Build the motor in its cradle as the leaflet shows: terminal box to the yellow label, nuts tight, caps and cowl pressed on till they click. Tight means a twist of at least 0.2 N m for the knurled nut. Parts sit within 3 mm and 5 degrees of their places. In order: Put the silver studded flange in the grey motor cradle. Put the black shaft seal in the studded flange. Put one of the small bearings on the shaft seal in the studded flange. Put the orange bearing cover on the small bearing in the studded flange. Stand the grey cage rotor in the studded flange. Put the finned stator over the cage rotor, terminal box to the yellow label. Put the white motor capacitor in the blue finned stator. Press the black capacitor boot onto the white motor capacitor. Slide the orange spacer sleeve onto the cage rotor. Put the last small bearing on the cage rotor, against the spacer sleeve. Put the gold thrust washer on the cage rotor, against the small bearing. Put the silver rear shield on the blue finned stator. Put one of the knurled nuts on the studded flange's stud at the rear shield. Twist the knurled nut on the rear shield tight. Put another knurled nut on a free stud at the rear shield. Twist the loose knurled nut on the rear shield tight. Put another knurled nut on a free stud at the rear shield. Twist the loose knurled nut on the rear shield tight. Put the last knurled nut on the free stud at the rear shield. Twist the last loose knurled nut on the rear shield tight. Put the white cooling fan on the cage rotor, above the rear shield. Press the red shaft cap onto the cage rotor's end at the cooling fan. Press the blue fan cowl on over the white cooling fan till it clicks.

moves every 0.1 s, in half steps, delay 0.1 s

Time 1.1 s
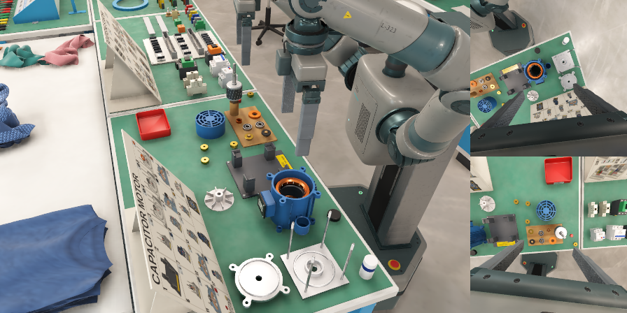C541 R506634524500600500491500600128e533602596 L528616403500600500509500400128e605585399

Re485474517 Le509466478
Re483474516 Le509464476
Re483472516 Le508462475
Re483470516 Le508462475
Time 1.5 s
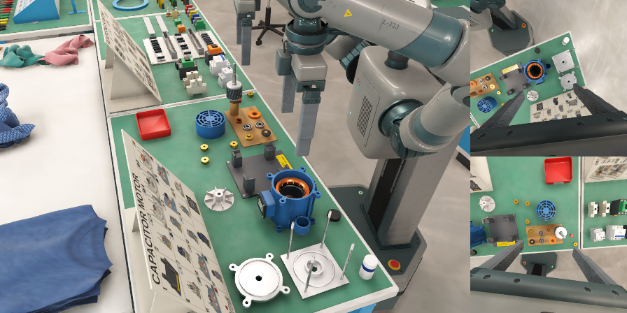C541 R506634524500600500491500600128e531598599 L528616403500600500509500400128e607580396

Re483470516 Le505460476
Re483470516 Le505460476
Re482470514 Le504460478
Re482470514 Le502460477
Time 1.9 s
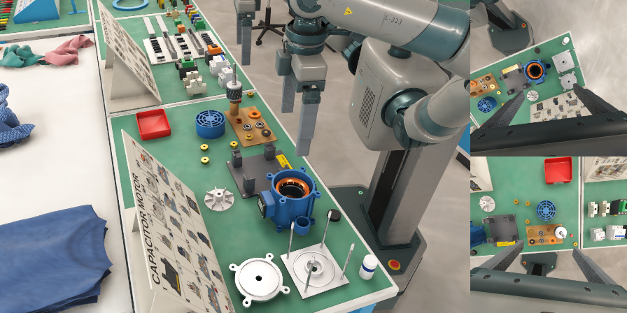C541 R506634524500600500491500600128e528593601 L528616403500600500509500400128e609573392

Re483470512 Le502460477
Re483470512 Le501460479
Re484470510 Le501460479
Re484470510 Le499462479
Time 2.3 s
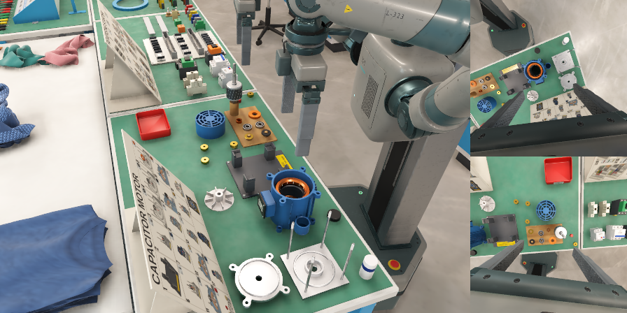C541 R506634524500600500491500600128e526588603 L528616403500600500509500400128e610567388

Re485470508 Le499462479
Re485472508 Le498462481
Re485472508 Le495462482
Re485472508 Le495462482
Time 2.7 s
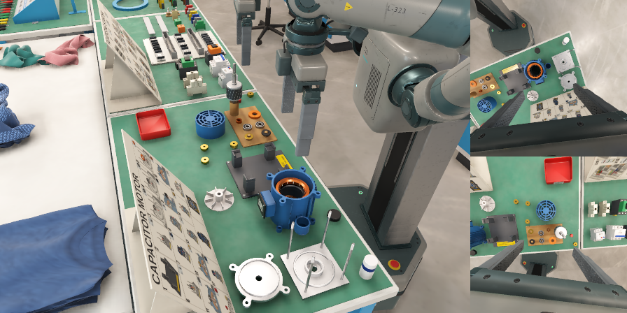C541 R506634524500600500491500600128e524583605 L528616403500600500509500400128e611561385

Re486472506 Le495462482
Re486472506 L503496504e494462484
Re487474505 Le494466486
Re489478504 Le493470488
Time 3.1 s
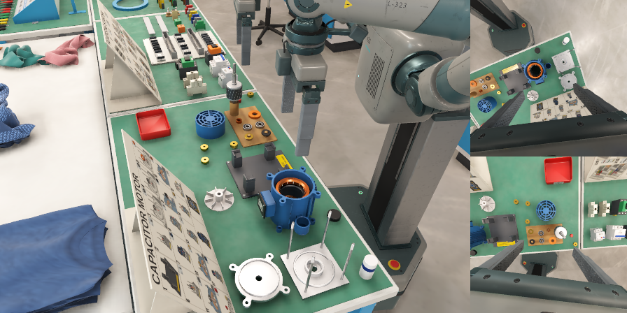C541 R506634524500600500491500600128e522578606 L528616403500600500509500400128e611555382

Re492482503 Le494476490
Re492486503 Le493480492
Re493488501 Le494482495
R501496503
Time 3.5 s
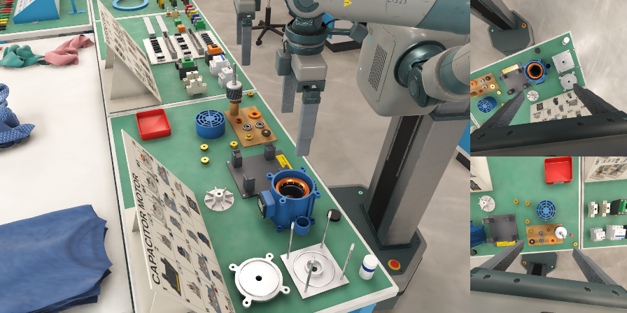C541 R506634524500600500491500600128e521575607 L528616403500600500509500400128e611551380

Re496494500 Le495488497
hold
hold
hold
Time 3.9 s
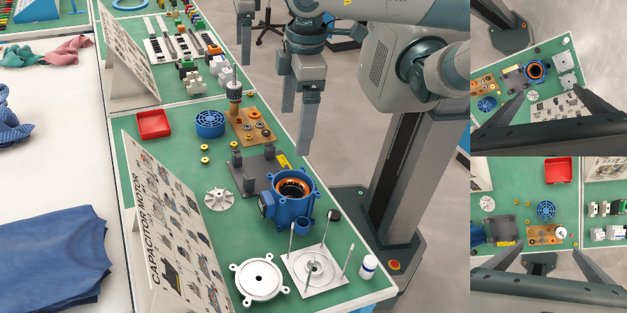C541 R506634524500600500491500600128e520573607 L528616403500600500509500400128e610549379

hold
hold
B499505508
B496515524
B492527542
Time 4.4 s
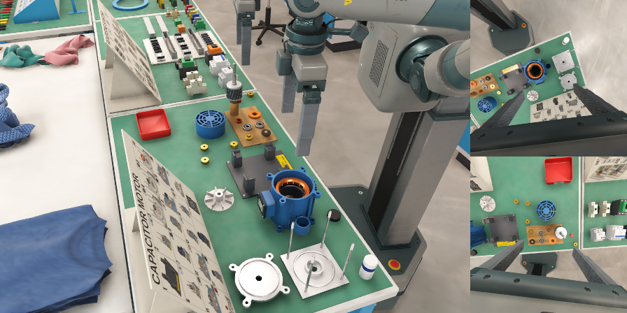C541 R506634523500600500490500600128e519573606 L529616402500600500510500401128e612549378

B489535554
B488538558
B489535553
B491526540
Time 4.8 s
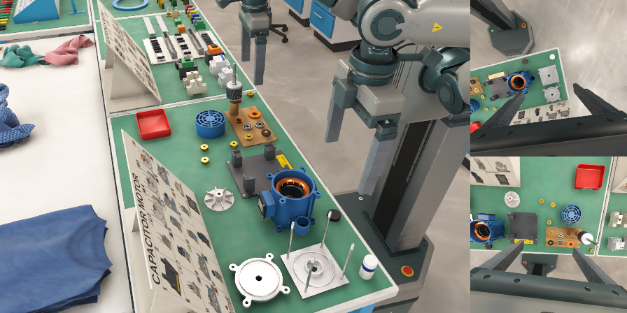C541 R513634490500600500476500597128e514573576 L553616374500600500524500403128e638549364

B495513522
R495500516
hold
hold
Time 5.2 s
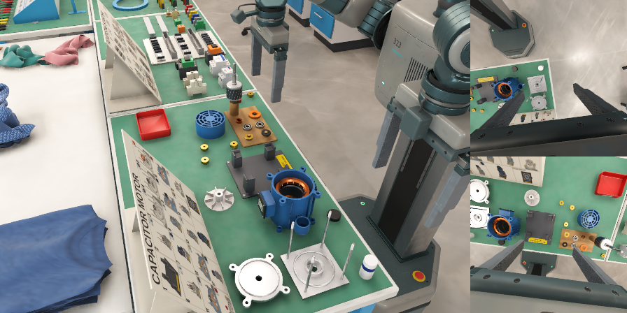C541 R519634475500600501469499595128e514573560 L568616362500600501532501405128e653548358

hold
L509500492
hold
hold
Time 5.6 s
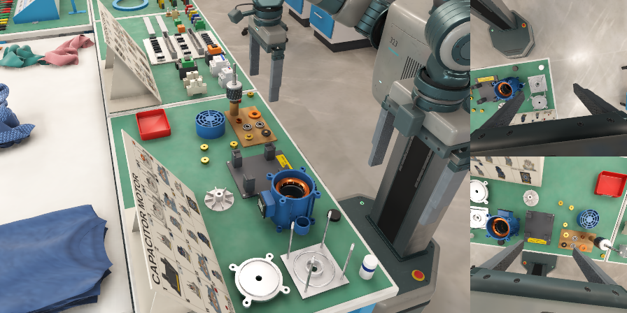C541 R519634475500600500469500595128e513573559 L568616362500600500532500405128e653549358

hold
hold
hold
hold
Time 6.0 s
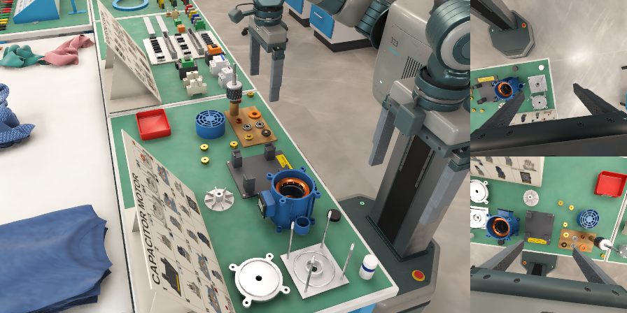C541 R519634475500600500469500595128e513573560 L567616363500600500531500405128e653549358

hold
hold
E496502
E477511
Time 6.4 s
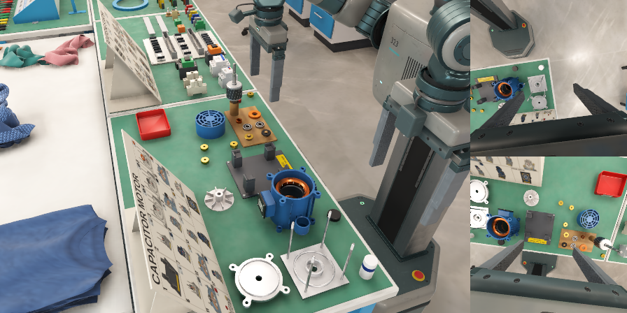C541 R519634475500600500469500595128e513573560 L568616363500600500531500405128e653549358

E449524
E427535
E425536
E445526
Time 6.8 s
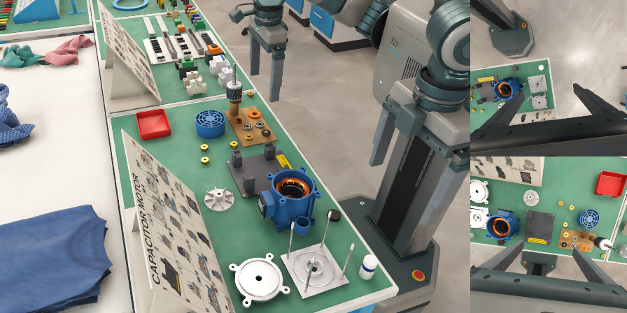C541 R519634475500600500469500595128e513573560 L568616363500600500531500405128e653549358

hold
hold
hold
hold
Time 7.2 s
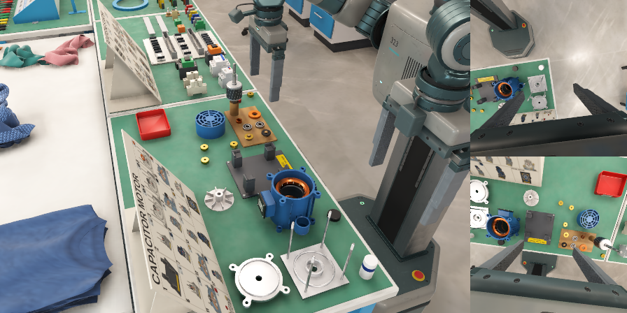C541 R519634475500600500469500595128e513573560 L568616363500600500531500405128e653549358

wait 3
L504498501
L507498498500498500500
L513498494
L522500486500494500500
L530500480499494502500
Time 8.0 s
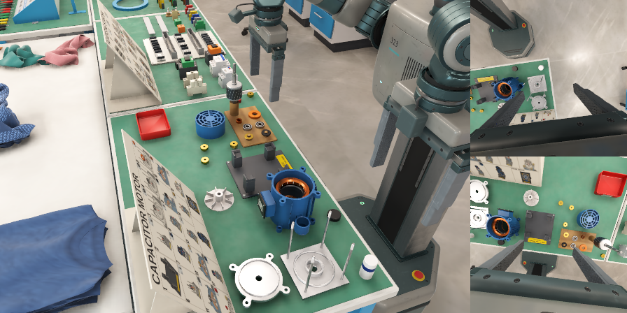C541 R519634475500600500469500595128e513573560 L568616362500600500532500405128e654549357

L538502475499490502500
L546506469499490502500e541520491
L554508465500488500500
L559512463500486500500
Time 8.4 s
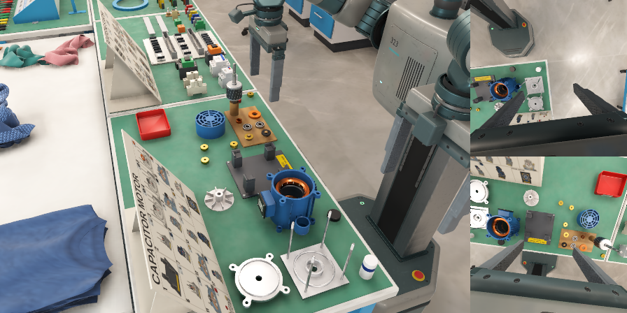C541 R519634475500600500469500595128e513573560 L573617358499600500536501407128e659552356

L563518462500486500500
L568524462502486501500
L569530464502486501500e562552479
L570536467504486501500e559558480
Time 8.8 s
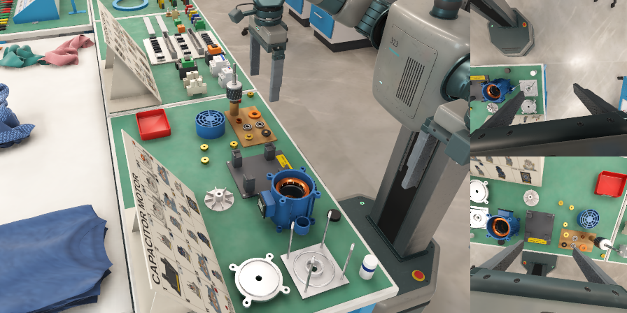C541 R519634475500600500469500595128e513573560 L583620352499600501543501410128e669558353

L569544470504486499500e558564479
L565550475506486500500e552574477
L557556481507488498500e546578475
L551562487507490498500e539586473
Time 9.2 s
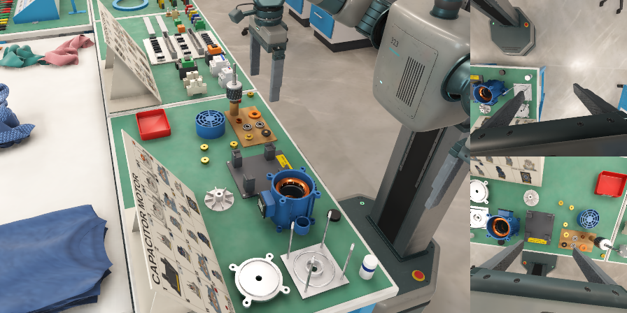C541 R519634475500600500469500595128e513573560 L593626346498600504550504413128e679569349

L542566495507494498500e530590472
L534568501507496498500e522594472
L525568508507498498500e511596472
L515568513507500498500e501600471
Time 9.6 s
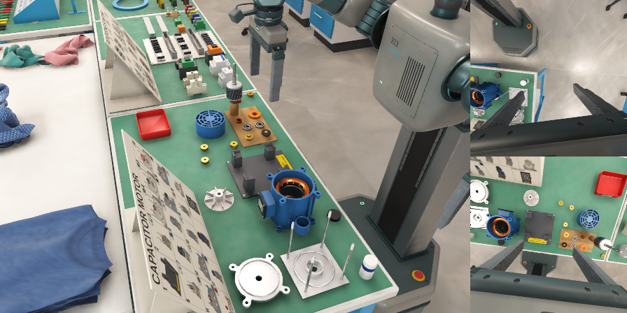C541 R519634475500600500469500595128e513573560 L600636344498600508554508416128e686583345

L504568518505504497500e489598471
L494564523503506499500e478594472
L486560529503508499500e467590472
L477554532501510498500e459590471
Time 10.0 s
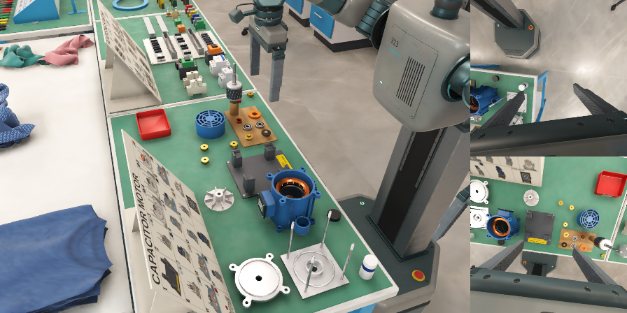C541 R519634475500600500469500595128e513573560 L601647346498599511553510416128e686597341

L472546535501512498500e448584472
L465540535498514499500e444576473
L463534534496514501500e440568478
L461528533494514500500e437560481
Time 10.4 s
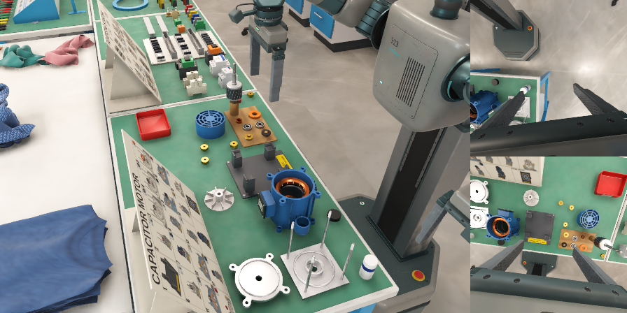C541 R519634475500600500469500595128e513573560 L597656351500599512548510413128e680610337

Re499498497 L461522533494514500500e434550482
L460516531494514500500e434542484
L460510531491512501500e437532487
L463506528491512501500e441526489
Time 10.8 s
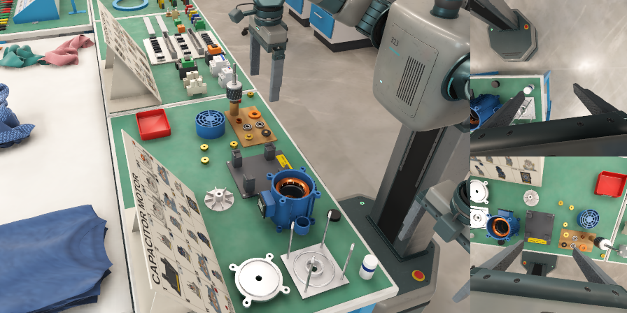C541 R519634475500600500469500595128e513573560 L591660356501600509541508409128e670618335

L466504527491512501500e446518490
L471502524491510501500e449516494
L474498521493508502500e458510494
L480496516493506502500e463506496
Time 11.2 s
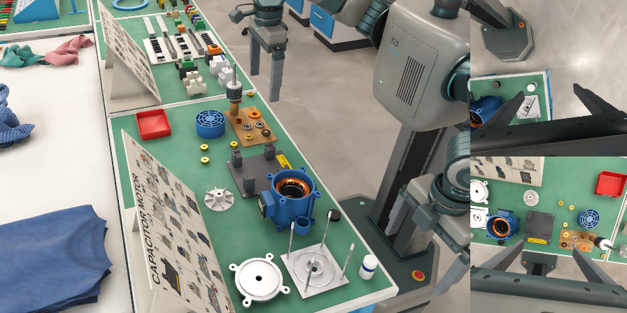C541 R519634475500600500469500595128e513573560 L585661359501600504535503406128e662621333

L483496513496506501500e467504497
L488496511496506501500
hold
hold
